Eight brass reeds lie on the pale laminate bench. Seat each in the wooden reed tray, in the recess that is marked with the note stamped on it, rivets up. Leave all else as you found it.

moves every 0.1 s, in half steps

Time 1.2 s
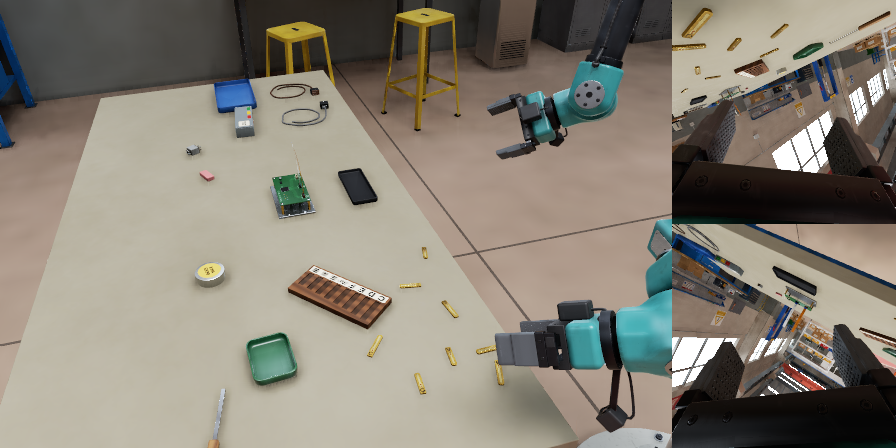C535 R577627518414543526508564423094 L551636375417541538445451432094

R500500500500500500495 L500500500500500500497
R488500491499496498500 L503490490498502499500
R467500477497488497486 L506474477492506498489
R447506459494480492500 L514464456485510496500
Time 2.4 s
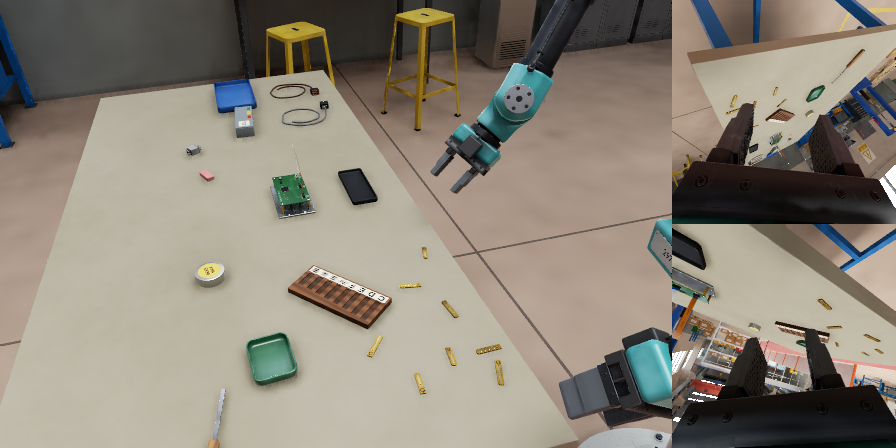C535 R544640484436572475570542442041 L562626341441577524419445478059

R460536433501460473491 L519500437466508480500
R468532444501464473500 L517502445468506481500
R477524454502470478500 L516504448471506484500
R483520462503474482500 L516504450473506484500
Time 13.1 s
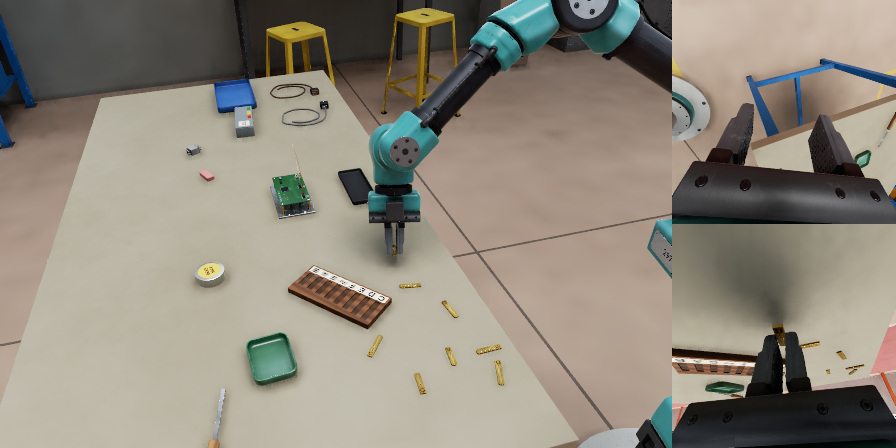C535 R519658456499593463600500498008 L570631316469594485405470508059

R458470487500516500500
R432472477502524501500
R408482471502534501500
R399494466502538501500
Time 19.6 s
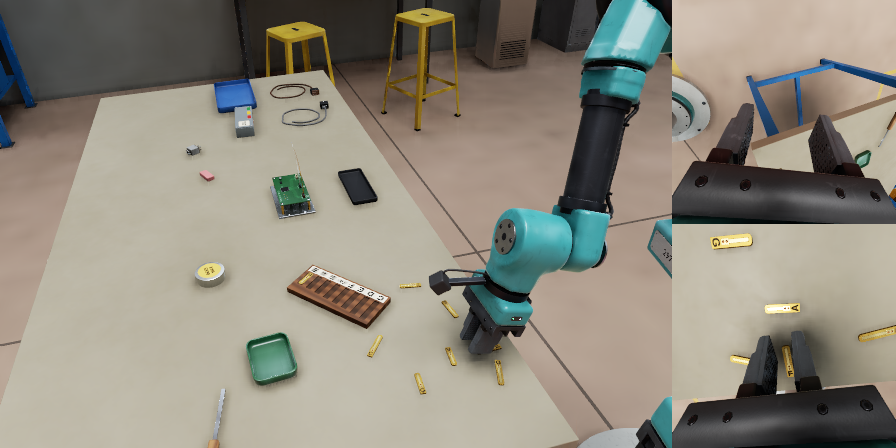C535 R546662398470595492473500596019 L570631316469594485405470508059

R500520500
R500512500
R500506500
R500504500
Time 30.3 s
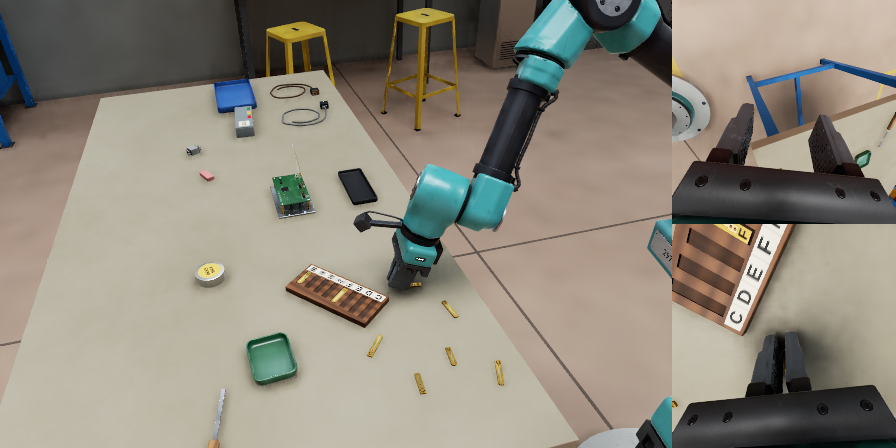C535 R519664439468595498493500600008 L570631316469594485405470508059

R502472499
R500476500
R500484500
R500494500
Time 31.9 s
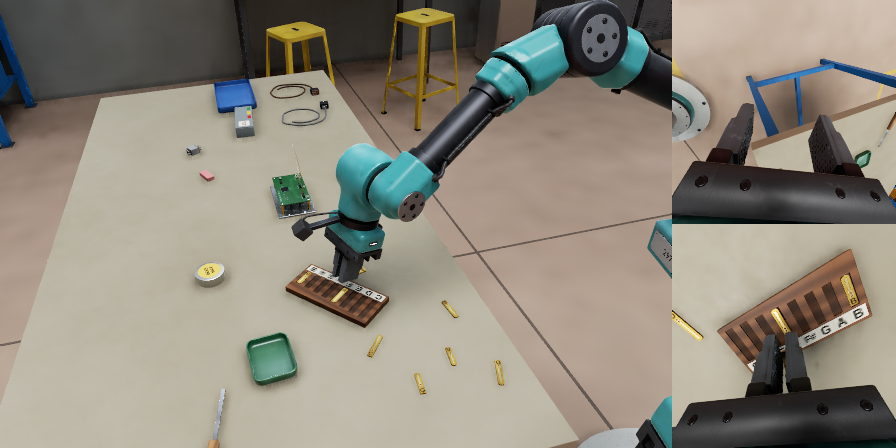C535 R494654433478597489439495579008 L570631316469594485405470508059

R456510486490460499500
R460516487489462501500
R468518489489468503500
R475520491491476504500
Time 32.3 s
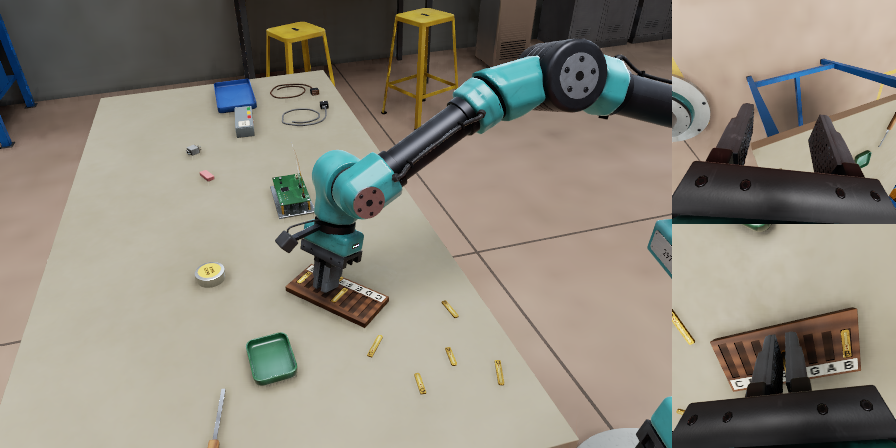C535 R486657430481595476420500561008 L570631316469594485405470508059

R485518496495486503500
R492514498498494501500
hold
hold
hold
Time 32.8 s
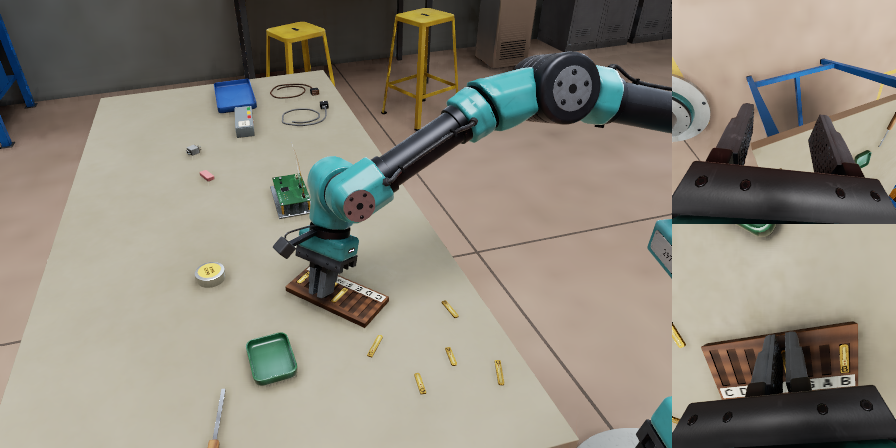C535 R484660430482595473418500557008 L570631316469594485405470508059

R500502500505498495500
R500504500513498491500
R500506500515500490500
R500504500515500490500
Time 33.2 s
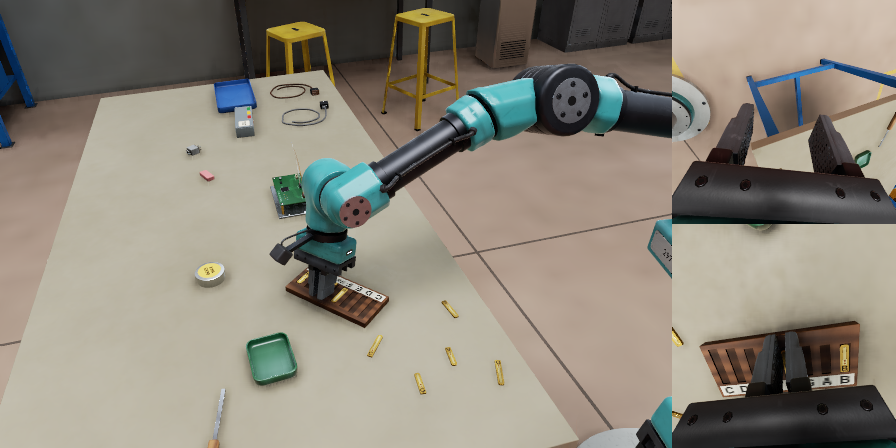C535 R485660430487597480417500556008 L570631316469594485405470508059

R498504499512500493500
R498502499507500496500
hold
hold
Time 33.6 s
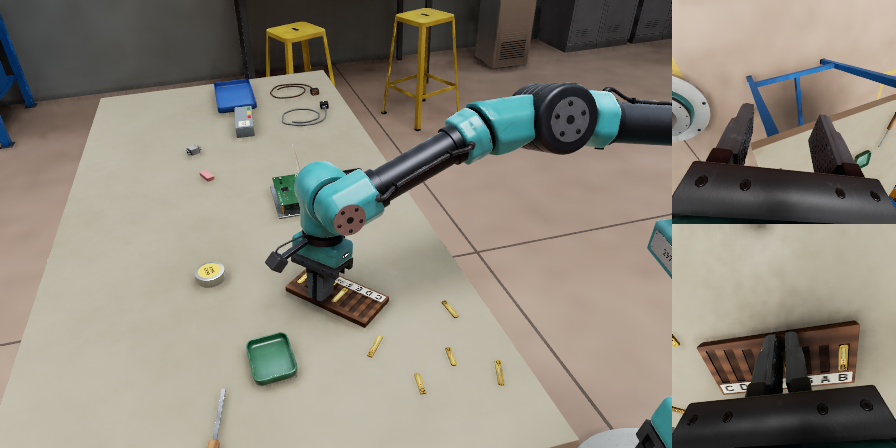C535 R484661430491599486417500556008 L570631316469594485405470508059

hold
R502504501
R502506501
R502506501
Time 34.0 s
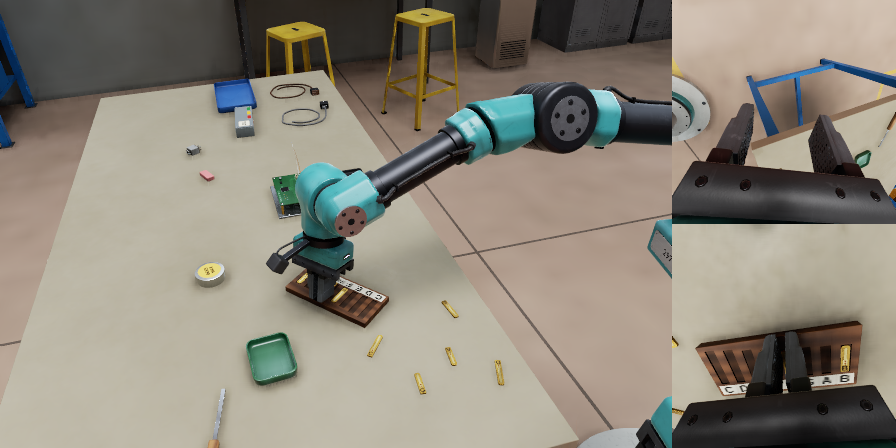C535 R485662430491599486417500556008 L570631316469594485405470508059

R500504500
hold
hold
hold
R500502500500500500510
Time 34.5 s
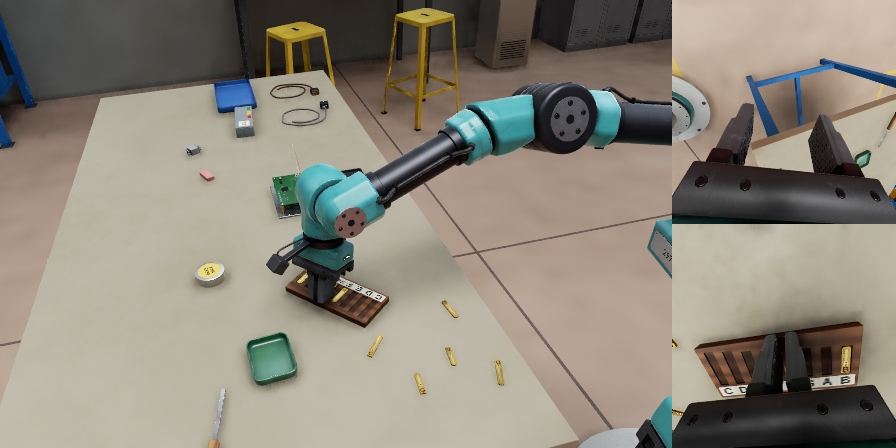C535 R485662430491599486417500556008 L570631316469594485405470508059

R500502500500500500504
R500494500500500500518
R500478500
R500472500
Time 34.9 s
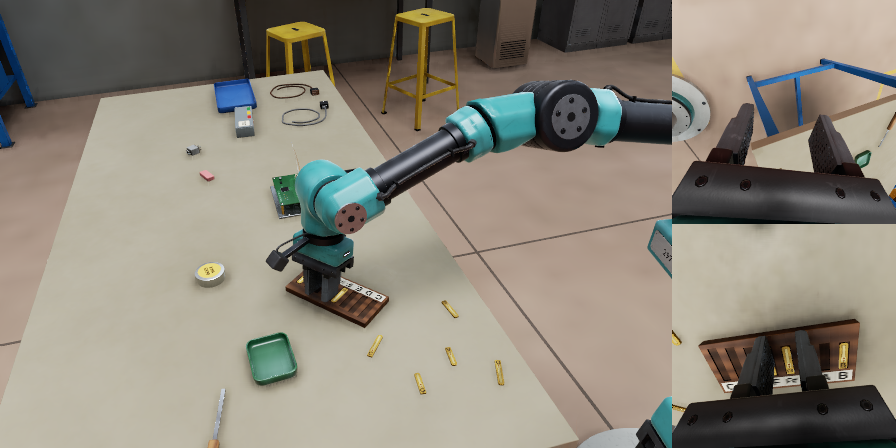C535 R485659430491599486417500556026 L570631316469594485405470508059

R500478500
R500490500
R500496500
hold
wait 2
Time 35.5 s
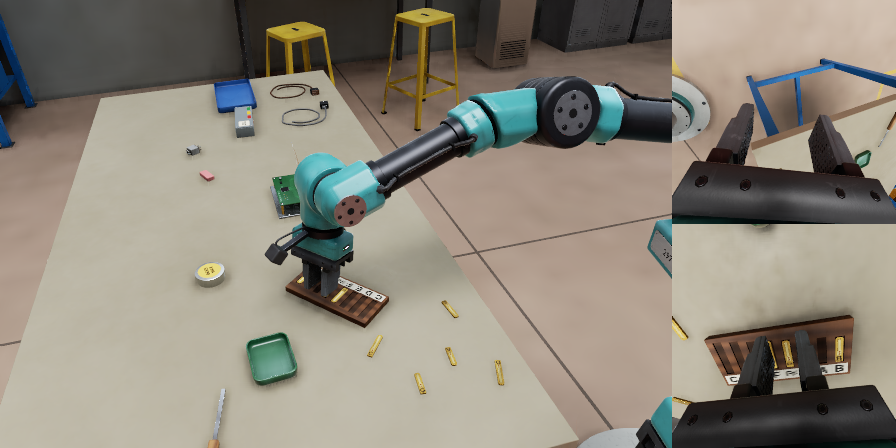C535 R485657430491599486417500556026 L570631316469594485405470508059

R510488484500494500500
R523476467498486499500
R539474446496476501500
R549484434494470500500
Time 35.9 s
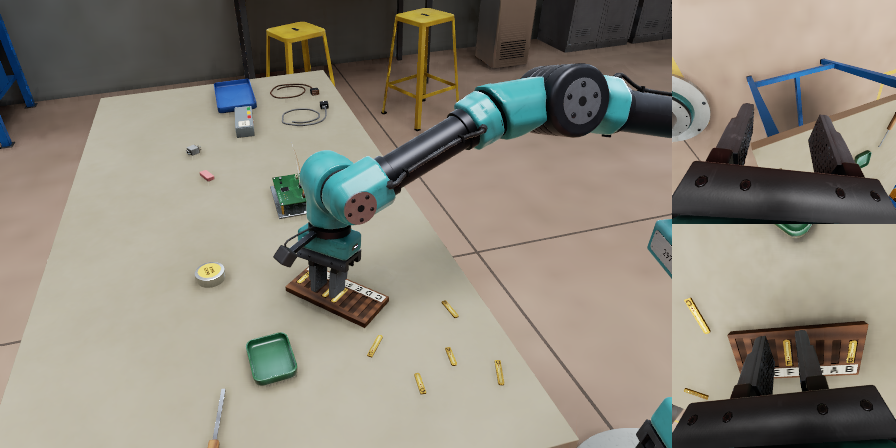C535 R489653423492598484412501548026 L570631316469594485405470508059

R558490423492468500500
R558496423492466500500
R559498421491466502500
R559504421491466502500
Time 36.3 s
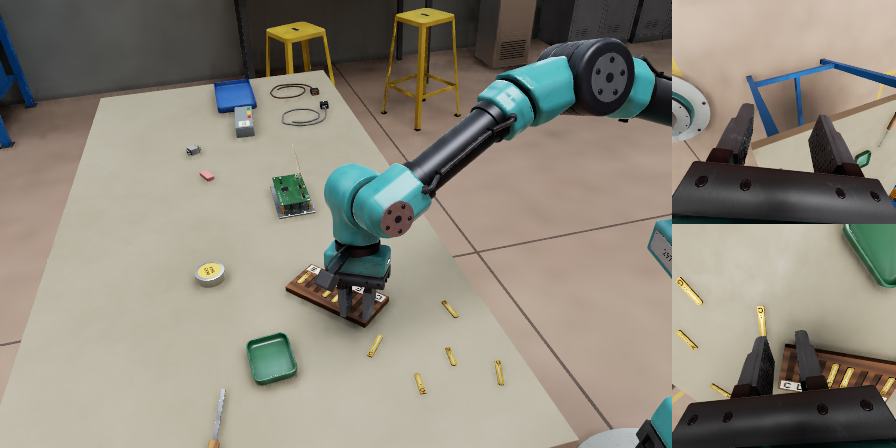C535 R502652406496597477403502524026 L570631316469594485405470508059

R561504419492466500500
R561508419494466500500
R559512419493468502500
R558518423491470502500
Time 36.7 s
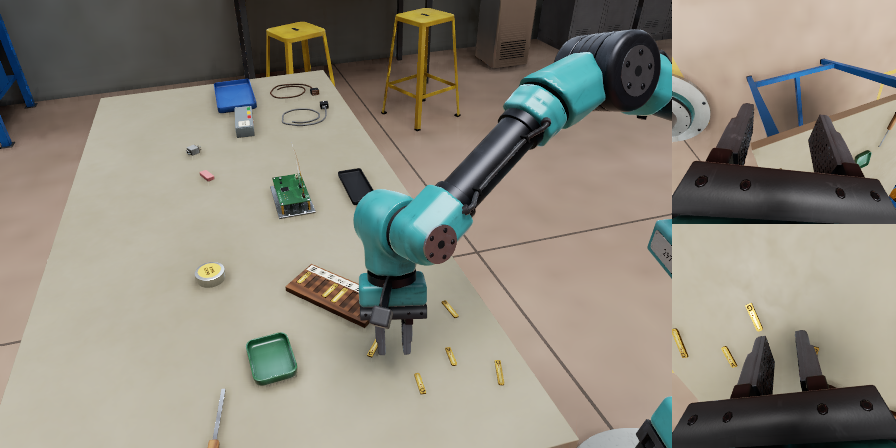C535 R515654388502596471400501499026 L570631316469594485405470508059

R548522438494476500500
R535524454496482501500
R520520472496488501500
R507514489
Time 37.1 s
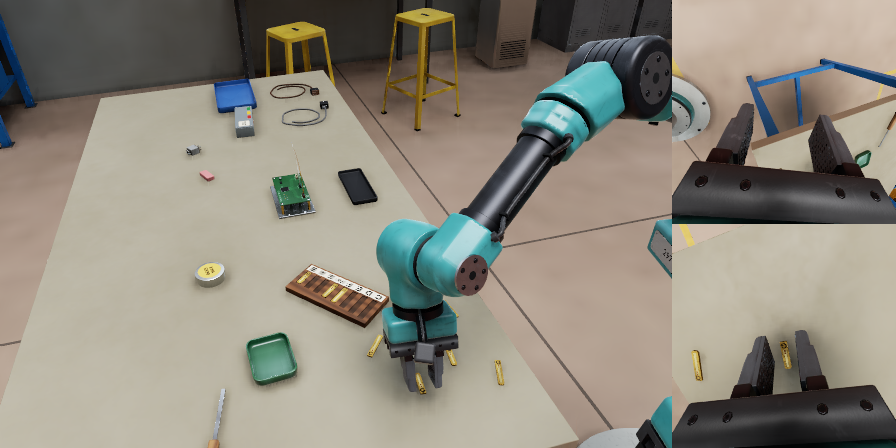C535 R523659378505595468401500484026 L570631316469594485405470508059

R502508499
hold
R500500500
hold
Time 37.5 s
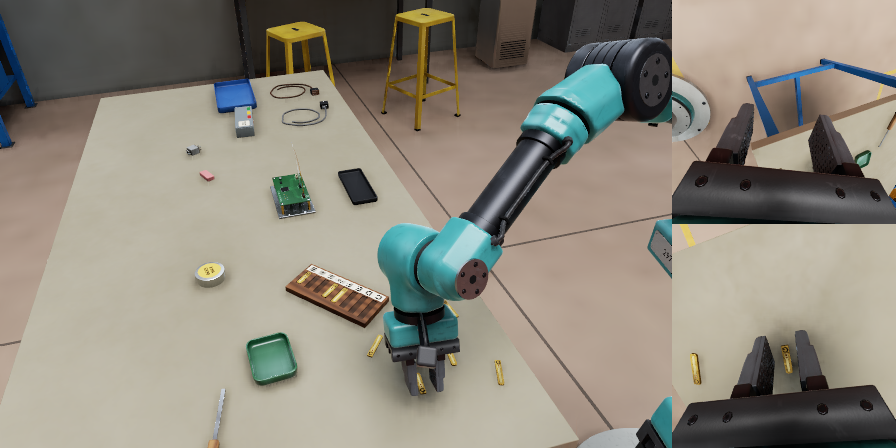C535 R524660377505594468401500484026 L570631316469594485405470508059

R500502500500500500496
R502510501
R501520502
R501522502
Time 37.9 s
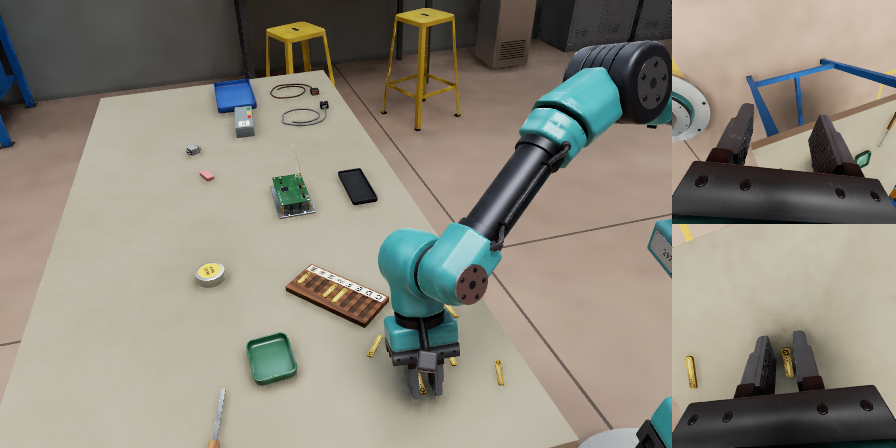C535 R524663378506594468401500484022 L570631316469594485405470508059

R499518502
R500512500
R500508500
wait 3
R500502500
R500500500
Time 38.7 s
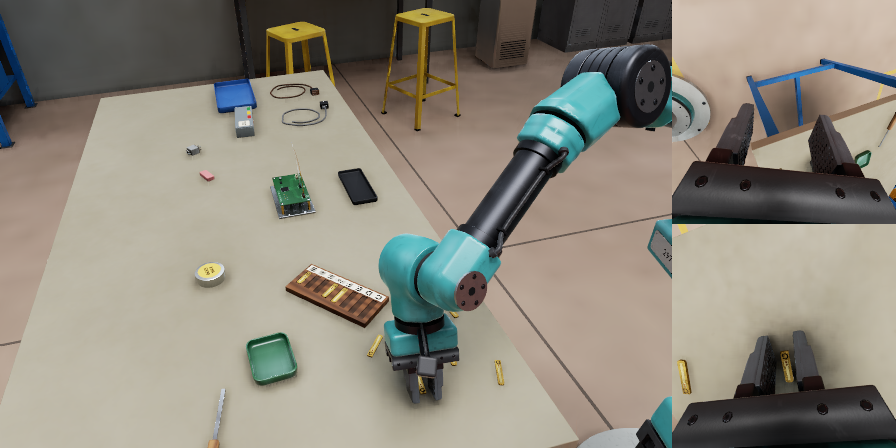C535 R524665378505595468401500484022 L570631316469594485405470508059

hold
R500498500500500500478
hold
hold
hold
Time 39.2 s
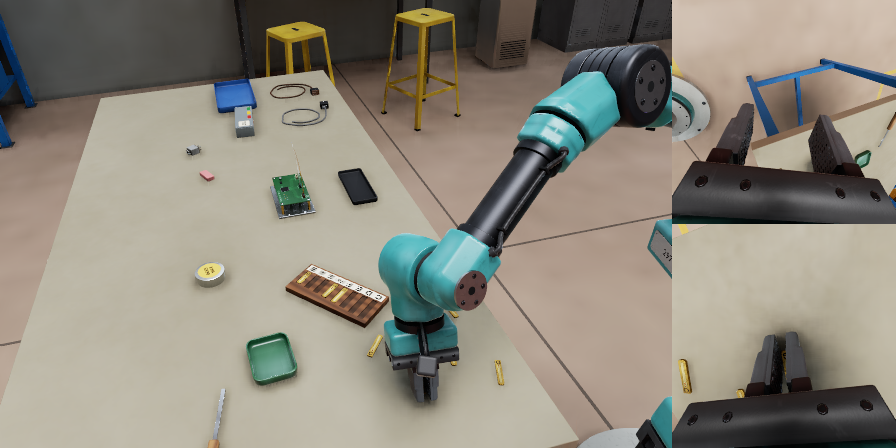C535 R524664378505595468401500484008 L570631316469594485405470508059

hold
hold
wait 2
R500490500
R500478500
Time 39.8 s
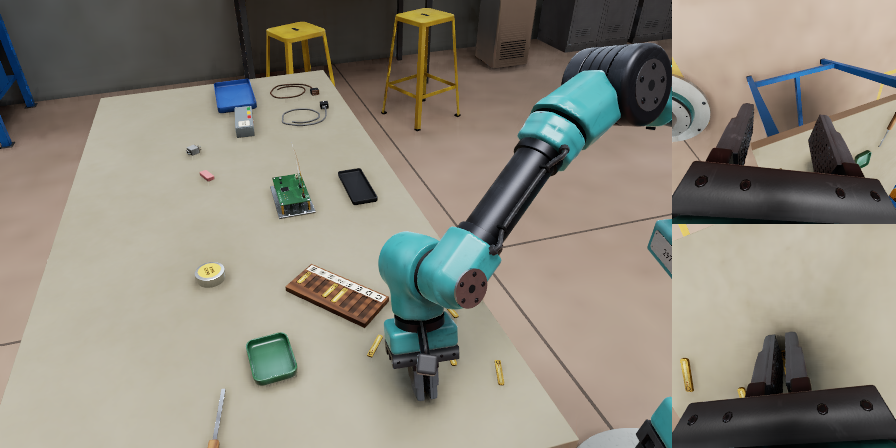C535 R524663378505594468401500484008 L570631316469594485405470508059

R500472500
R500474500
R500484500
hold
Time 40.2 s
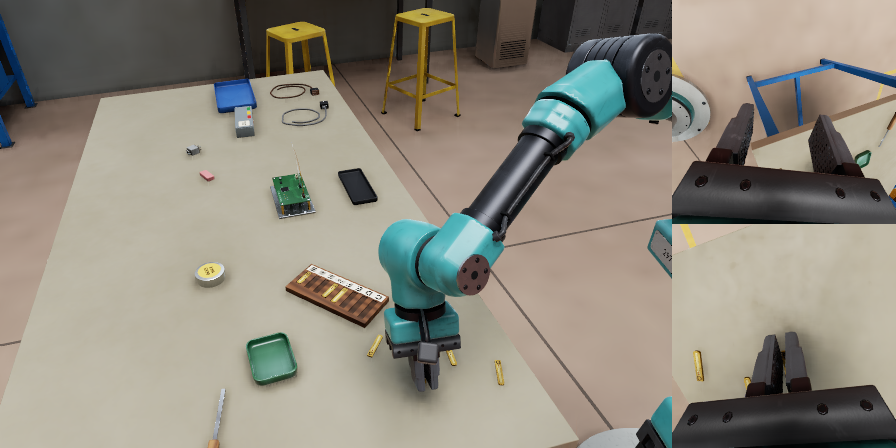C535 R524659378505595468401500484008 L570631316469594485405470508059

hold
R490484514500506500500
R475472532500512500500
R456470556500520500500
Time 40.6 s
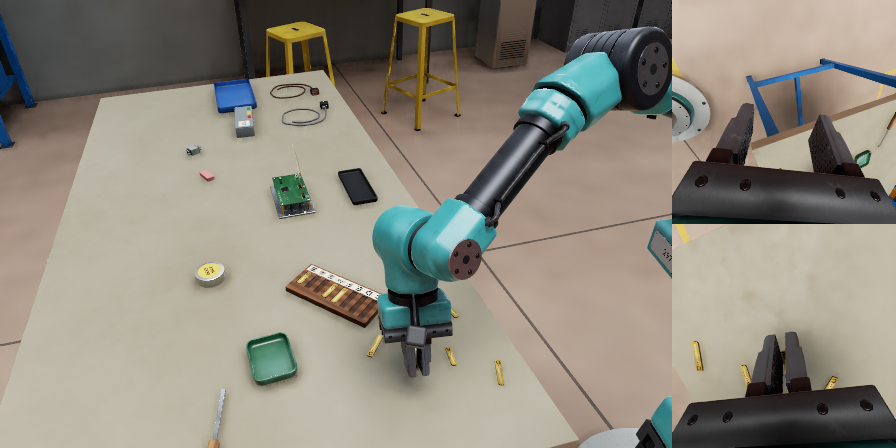C535 R520655383503595467401500490008 L570631316469594485405470508059

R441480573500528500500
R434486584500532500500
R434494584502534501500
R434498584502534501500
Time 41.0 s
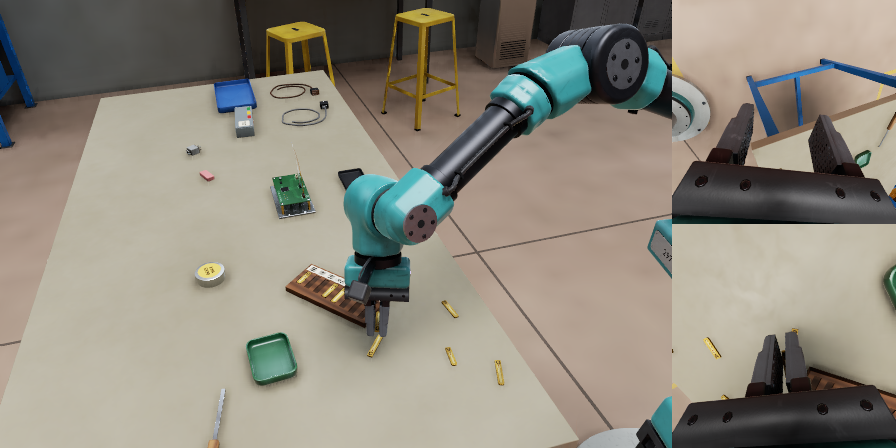C535 R506652400495595468401500514008 L570631316469594485405470508059

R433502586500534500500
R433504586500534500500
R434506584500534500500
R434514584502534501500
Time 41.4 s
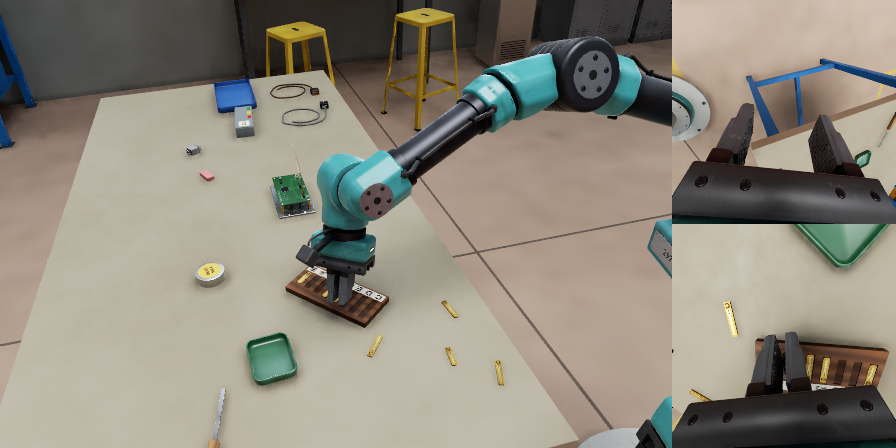C535 R491653419488595470408501539008 L570631316469594485405470508059

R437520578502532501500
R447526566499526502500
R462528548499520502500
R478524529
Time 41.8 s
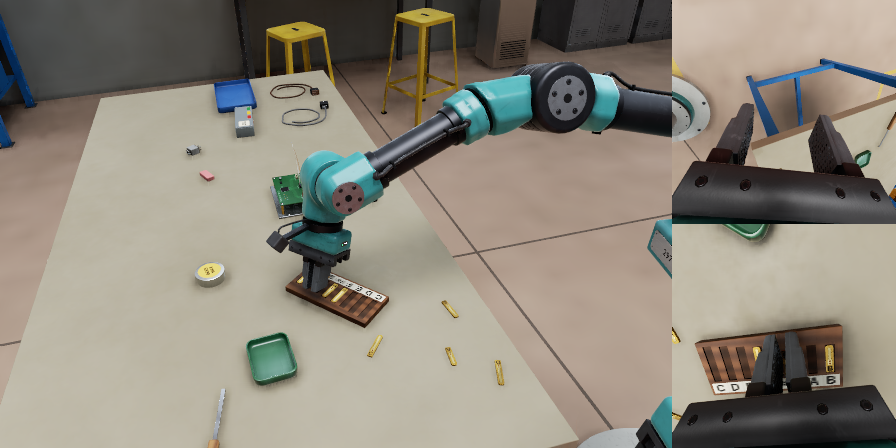C535 R481659432482595473417500555008 L570631316469594485405470508059

R491516512500504500500
R497508503500502500500
hold
hold
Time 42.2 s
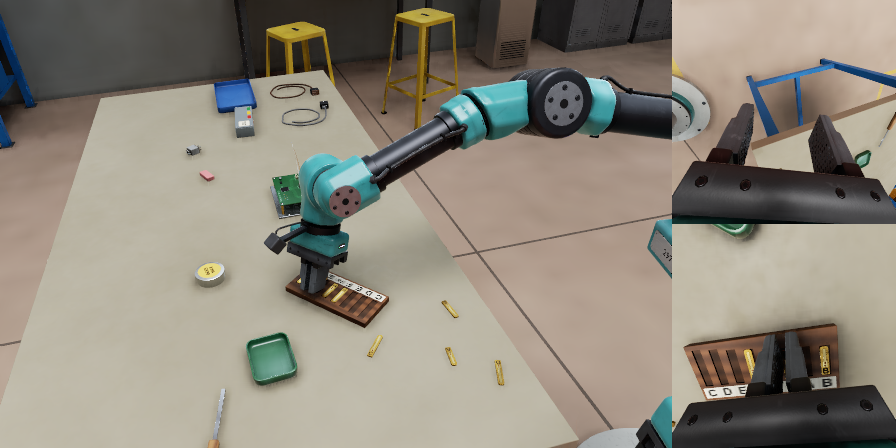C535 R480660433482595473417500556008 L570631316469594485405470508059

R500498500493500504500
R500498500485500510500
R501498502482500512500
R502496501482500512500
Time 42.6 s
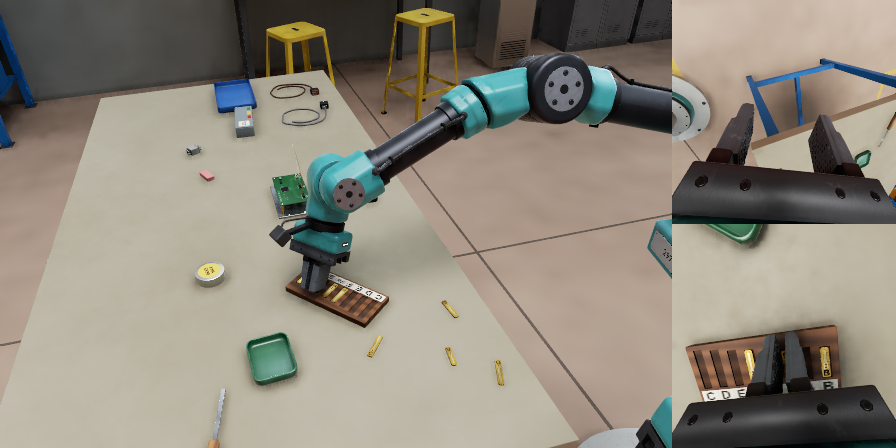C535 R481660433476590464417500556008 L570631316469594485405470508059

R501498502487500509500
R501498502495500505500
R500500500
hold
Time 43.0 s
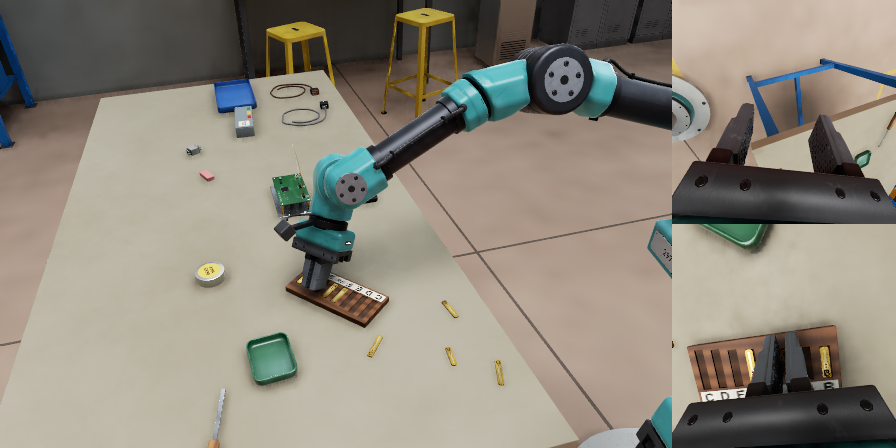C535 R481659433473587460417500556008 L570631316469594485405470508059

hold
hold
R500504500502502499500
R500506500505502495500
R500506500
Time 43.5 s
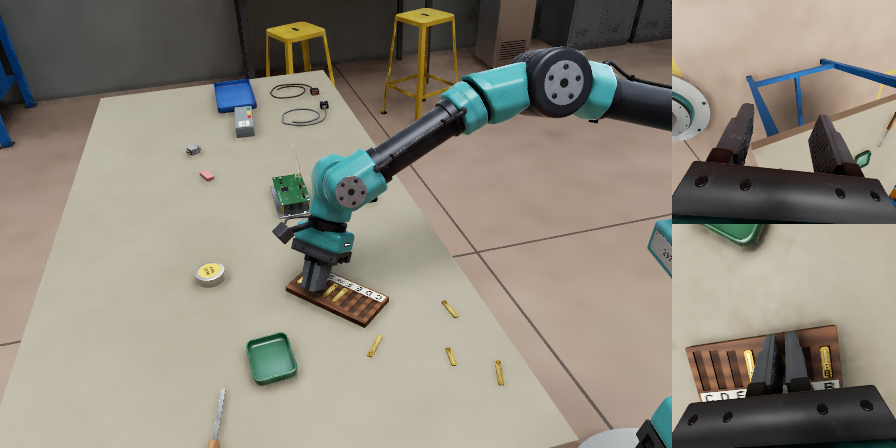C535 R481660433474589462418500557008 L570631316469594485405470508059

R500504500
hold
R500502500
hold
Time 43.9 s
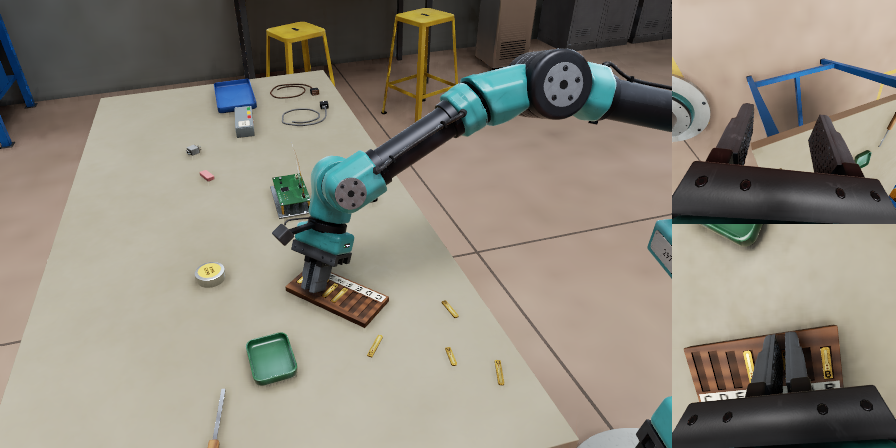C535 R481661433474589462418500557008 L570631316469594485405470508059

hold
hold
R500500500500500500510
R500500500500500500504
R500492500500500500514
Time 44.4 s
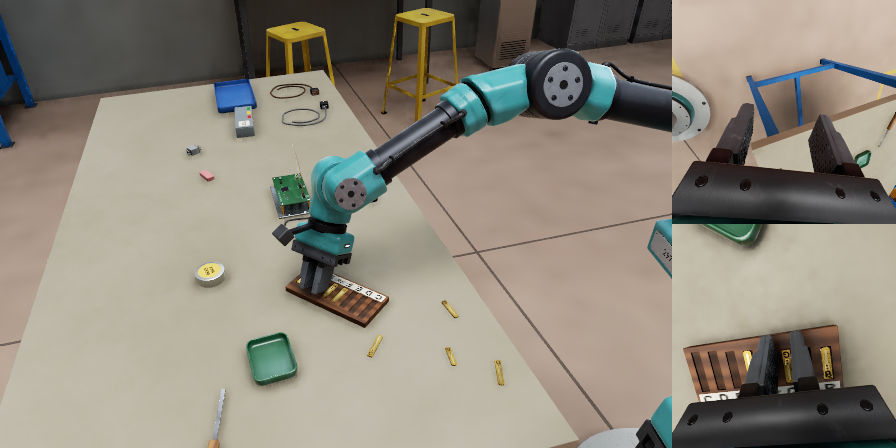C535 R481661433474589462418500557015 L570631316469594485405470508059

R500480500
R500476500
R500480500
R500488500
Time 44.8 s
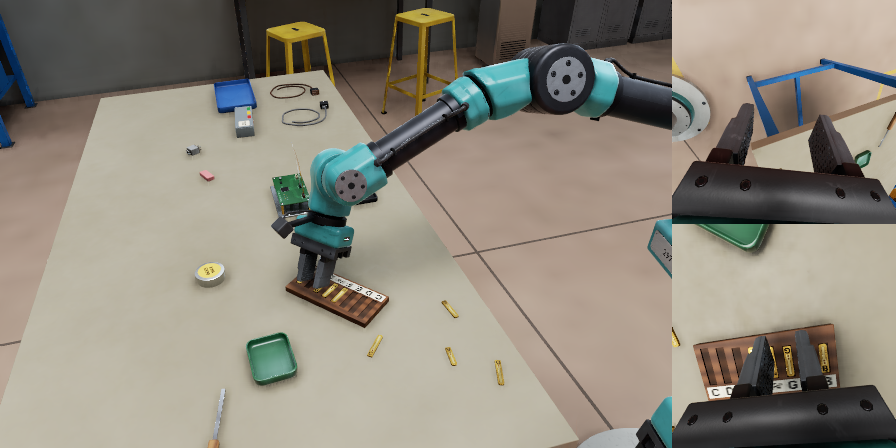C535 R481657433474589462418500557026 L570631316469594485405470508059

R500494500
hold
hold
R518490496502492501500
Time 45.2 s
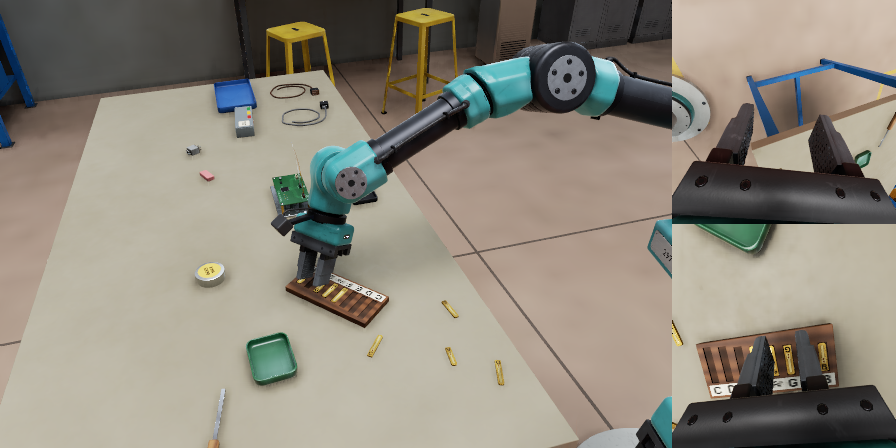C535 R481656433475589462417500556026 L570631316469594485405470508059

R537480493506482500500
R555480488508474500500
R571488484509468498500
R577492484509464498500
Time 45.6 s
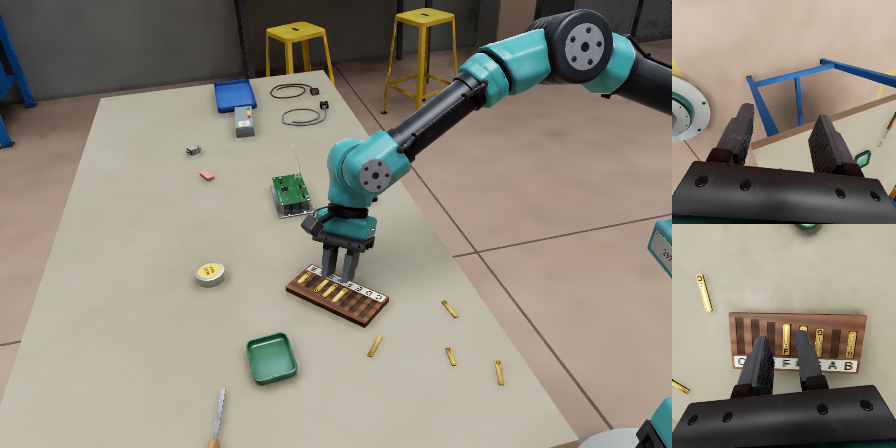C535 R494652430482591463407497538026 L570631316469594485405470508059

R577498484507464498500
R579502482507464498500
R577504484507464498500
R577504484507464498500
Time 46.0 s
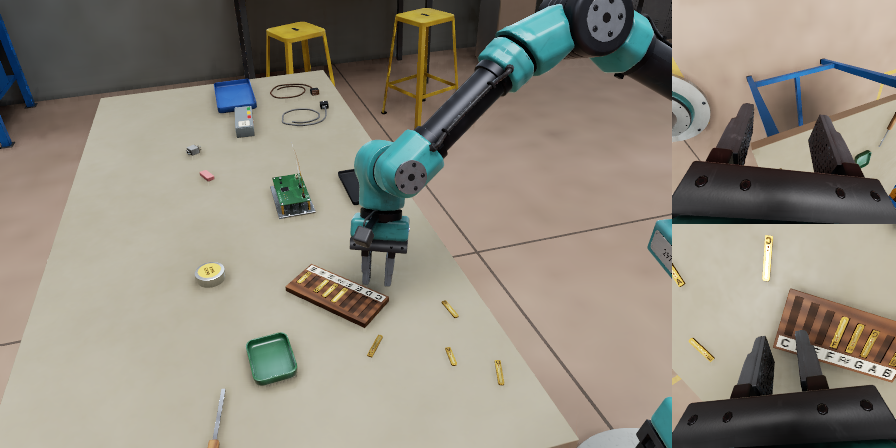C535 R511653427493593465401497511026 L570631316469594485405470508059

R577506484507462498500
R579508482505462497500
R577510484503464497500
R577512484503464497500
